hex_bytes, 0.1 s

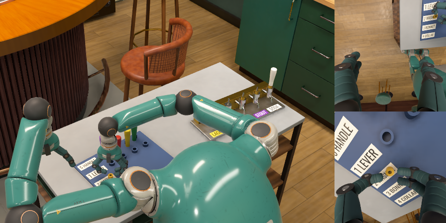R -172 1307 1258, 0 100 0, 100 0 1, 27, tips 0 -23 129, 12 22 131, -12 21 131. L -322 1028 992, 1 100 0, 87 -1 50, 126, tips 0 75 145, 12 -74 147, -12 -74 147. Base. Camera 1335, 2 62 78, 100 -4 0

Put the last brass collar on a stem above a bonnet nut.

8017FC848800800800CC08008228008007EA8098007E9809800800800800800800000800800800800800800800800800800800800
